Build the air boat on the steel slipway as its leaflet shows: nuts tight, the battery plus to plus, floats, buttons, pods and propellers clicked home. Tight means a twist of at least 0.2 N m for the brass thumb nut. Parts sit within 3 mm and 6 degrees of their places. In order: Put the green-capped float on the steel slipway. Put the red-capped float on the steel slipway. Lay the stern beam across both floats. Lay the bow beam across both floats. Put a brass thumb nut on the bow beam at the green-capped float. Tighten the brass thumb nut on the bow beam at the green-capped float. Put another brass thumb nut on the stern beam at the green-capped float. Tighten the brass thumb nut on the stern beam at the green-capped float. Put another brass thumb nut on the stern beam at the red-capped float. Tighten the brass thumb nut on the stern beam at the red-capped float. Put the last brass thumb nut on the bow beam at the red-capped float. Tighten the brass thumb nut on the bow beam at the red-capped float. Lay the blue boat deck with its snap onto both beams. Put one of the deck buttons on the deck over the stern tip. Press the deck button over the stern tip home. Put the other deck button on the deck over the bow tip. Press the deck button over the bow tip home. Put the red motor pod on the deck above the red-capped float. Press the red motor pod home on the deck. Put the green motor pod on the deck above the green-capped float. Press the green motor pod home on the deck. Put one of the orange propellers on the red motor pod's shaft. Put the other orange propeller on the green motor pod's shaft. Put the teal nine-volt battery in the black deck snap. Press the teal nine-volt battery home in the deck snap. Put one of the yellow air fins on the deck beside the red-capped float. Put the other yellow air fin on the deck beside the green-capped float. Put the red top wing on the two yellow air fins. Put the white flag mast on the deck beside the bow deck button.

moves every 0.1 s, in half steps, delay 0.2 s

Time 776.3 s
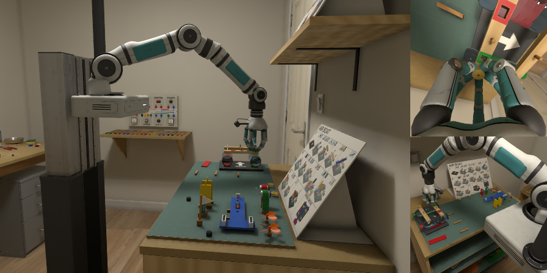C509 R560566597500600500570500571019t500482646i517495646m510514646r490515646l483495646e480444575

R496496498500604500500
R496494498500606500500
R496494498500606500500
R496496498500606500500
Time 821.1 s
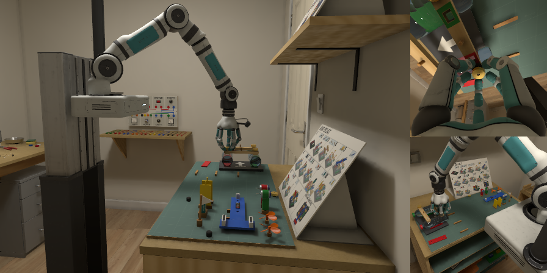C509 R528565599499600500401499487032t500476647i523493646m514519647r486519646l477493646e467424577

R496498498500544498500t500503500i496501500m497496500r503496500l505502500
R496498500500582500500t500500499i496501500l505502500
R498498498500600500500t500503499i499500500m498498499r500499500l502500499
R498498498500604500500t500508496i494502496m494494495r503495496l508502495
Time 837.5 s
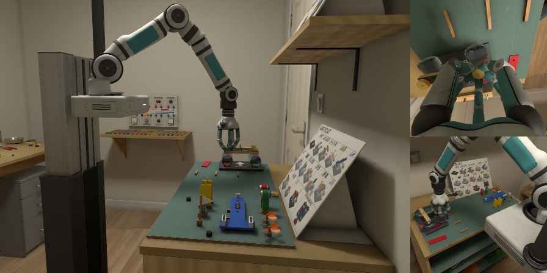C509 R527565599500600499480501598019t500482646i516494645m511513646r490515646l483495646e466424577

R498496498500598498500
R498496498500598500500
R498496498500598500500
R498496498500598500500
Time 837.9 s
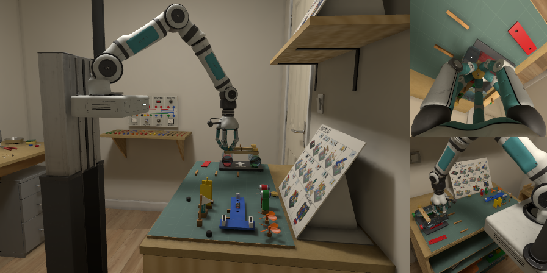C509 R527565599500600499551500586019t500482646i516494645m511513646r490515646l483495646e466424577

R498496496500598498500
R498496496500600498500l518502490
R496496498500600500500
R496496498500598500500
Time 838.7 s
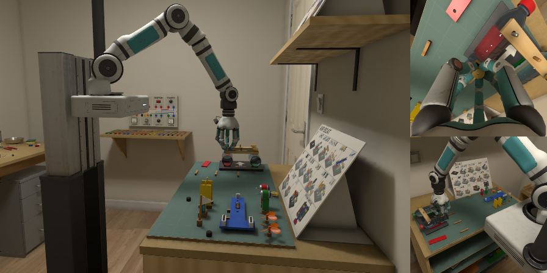C509 R528565599500600499591500459019t500482646i516493645m512513646r491515645l483495646e467424577

R496496498500556500500
R496496498500556500500
R496496498500556500500r505485492l518499490
R496496498500558500500
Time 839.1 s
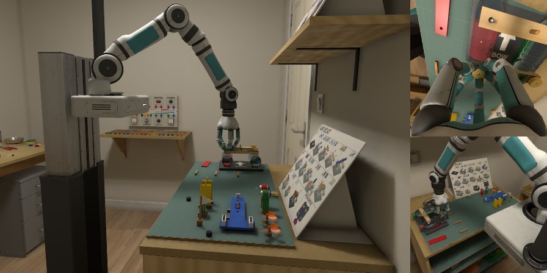C509 R528565599500600499565500424019t500482646i516493645m511513646r492515645l483496646e466424577

R496496498500558500500i487512491r503484492l518498490
R496496498500556500500
R498496498500556498500i488514491r501483492l517500491
R498496498500558498500
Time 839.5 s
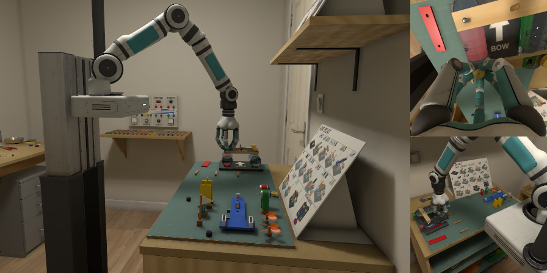C509 R527565599500600499529500404019t500482646i515491645m511514646r493516645l484494645e467424577

R498496498500558500500i489516491r500482492l516501491
R498496498500558500500
R496496498500558500500m484490490r499481492l518500491
R494496497500556500500i488510492m483492491r499480491l520498490
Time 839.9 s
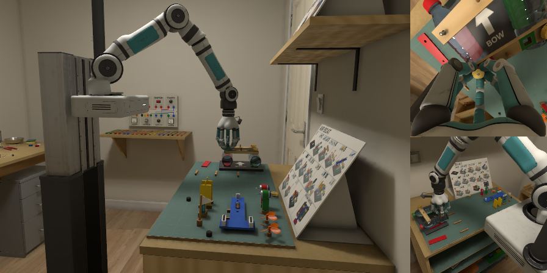C509 R528565599500600499488499401019t500482646i516496645m511512646r493516645l482495646e467424577

R496496500500556500500i487504492m482493490r503483491
R498496500500558498500i486503493r503485492l519497490
R498498498500558498500t501512493i485503492m484490490r508490493l517501491
R498498498500558500500
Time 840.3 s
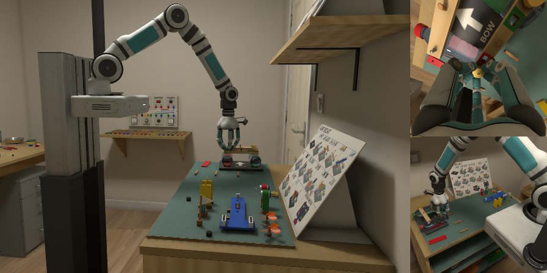C509 R527565599500600499449499414019t500482646i518498645m510514646r486511645l484493646e466424577

R498498500500552500500i485506491m488489491l518499490
R498498500500532500500
Rl519496491
R498498498m488488490l517499491
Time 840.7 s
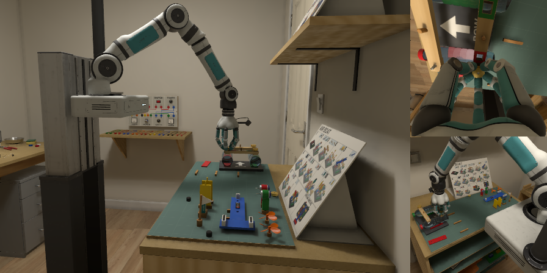C509 R527565599500600499420500440019t500481646i517494646m508514646r490513645l483495646e466424577

hold
Rt500509496i489505494m491491494r503490495l511502494
Rt500503499i497502499m497498499r501497499l503501499
Rt500499500i501500500m500501500r500501500l499500500
hold
R498500498500494500500t500499499i501500499m500501499r499500499
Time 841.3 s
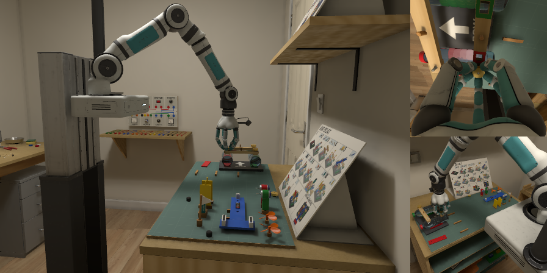C509 R527565599500600499419499441020t500481646i517494646m509515646r490514646l484492646e466423577

R498500498500460500500l500499499
R498498498500424500500t500497500i503499500m501503500r497502500l498498500
R498498498502408500500t500497500i503499500l497498500
R498498498502408500500t500498500l497499500
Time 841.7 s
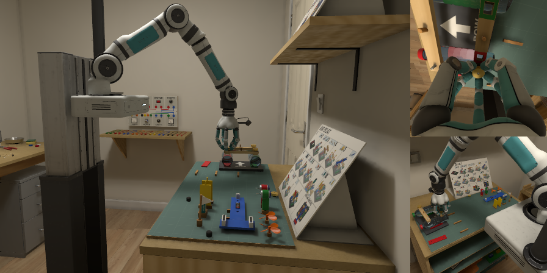C509 R527565599500600499427499431023t500480646i519494646m510516646r489516645l482492646e466424577

R496498498500408500500m503502500r499502500l498500500
R496498500500408500500l498502500
R498496500500408500500t500499501i501500501r499502501l498502501
R498496498500408500500
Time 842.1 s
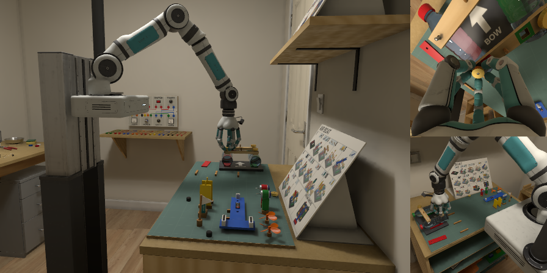C509 R527565599500600500488500401029t500477646i522493646m512519646r487518646l479490646e466424577

R498498498500408500500
R498498498500408500500i501500500m501500500
R498498498500406500500
R498498498500416500500
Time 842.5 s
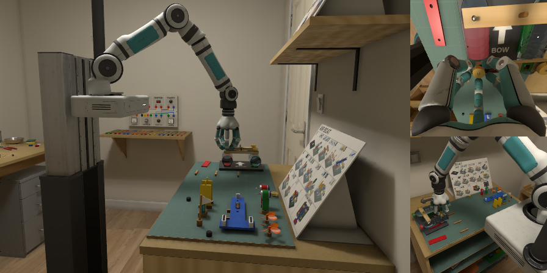C509 R527565599500600499555499416032t500476647i523493647m514520646r486519646l477492647e466423577

R498498498500450500500
hold
hold
Rl500501500
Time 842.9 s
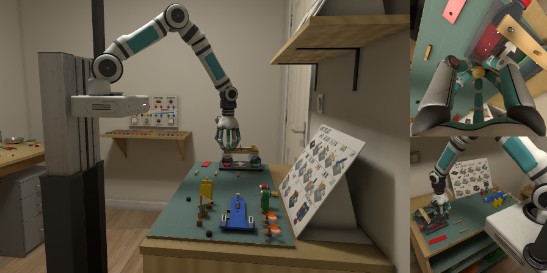C509 R528565599500600499591499459032t500476647i523493647m514519646r486520646l477492647e466423577

Rt500504500i496501500m498498500r502497500l504502500
Rt500505500i495501500m497497500r503496500l505502500
Rt500505500m497497500r503496500l505502500
R496498500502504500500t500505500i495502500m497496500r503496500l505502500
R496498500502524500500t500501500i495502500m498496500r503496500l504501500
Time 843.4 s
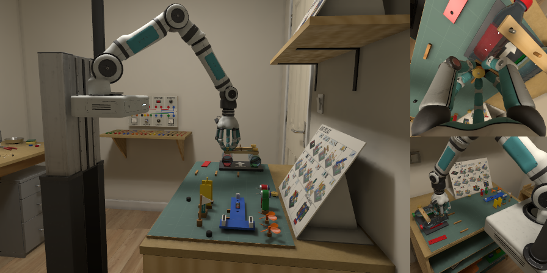C509 R528565599500600499591499459028t500479647i521493647m513518646r487518647l480493647e466423577

R498498498500544500500m499498500r500499500l501500500
R498498498500552500500t500506497i493502496m496495496r504493496l508502496
R498498498500554500500t500511494i489505492m492492493r507489492l513503492
R498498498500556500500i489506492m491491493r507488492l515502492
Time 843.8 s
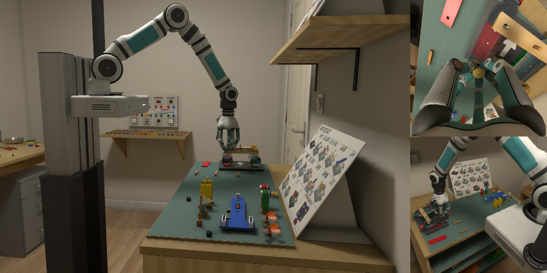C509 R528565599500600500583500444023t500480647i518493648m512515647r489516648l482495648e466423577

R498498498500556500500t500510495i488508493m490491494l515500492
R498496498500556498500t500511495i487510492m488491493r504485493l517499492
R498496498500556498500t500512494i486513491m485491491r503483491l518498491
R498496498500556500500t500513493i486515490m483491490r502481490l519497490
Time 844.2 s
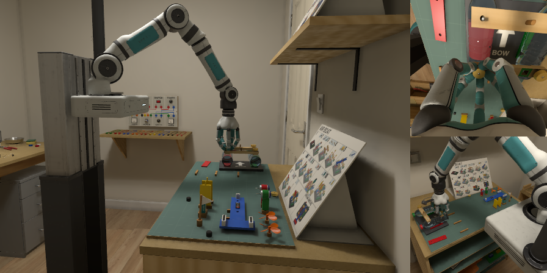C509 R527565599500600500554500416020t500483646i516490646m513513646r493516646l483498646e467424577

R498496498500556500500i487515490m483493491r502480490
R498496498500558500500i488515490m482494491l520494489
R498496498500558500500i488516490m480496491l521492489
R496496498500558500500r502480490l521490489
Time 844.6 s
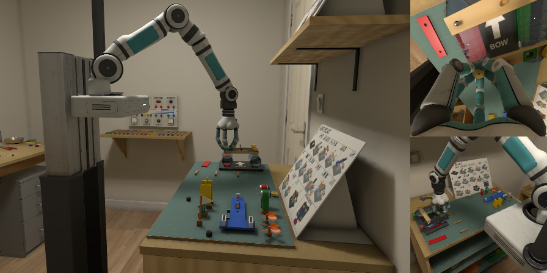C509 R527565599500600500515500401019t500483646i515491646m515510645r493516646l483500646e466424577

R496496498500558498500i489517491m479497491r501480490l522489489
R498496496500558498500i489519490m482492490r500479490l520497489
R496498496500558500500i490518491r500477489l515507491
R492498497500558500500i491508494m487492492r500476489l508517494
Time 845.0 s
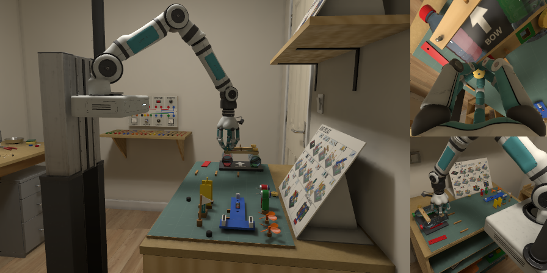C509 R528565600500600500473500404020t500483646i514491645m511514646r493517646l487488645e466423577

R492498499500556500500t501512493i491500496m490490493l509519493
R492498499500556500500t501512493i489498495l510520492
R492500499500554502500
R492500499500534502500t501512494i489500494m488491492l513519490
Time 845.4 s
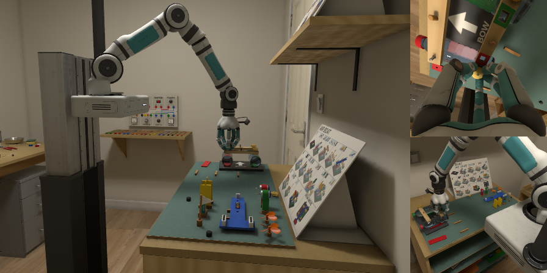C509 R528565599500600500436500423019t500483646i516502645m509514645r491517647l488487645e466423577

hold
Rt501511494i487501493m484492490r507480488
hold
Rt501508495i490500495m490492493r507486491l512509492
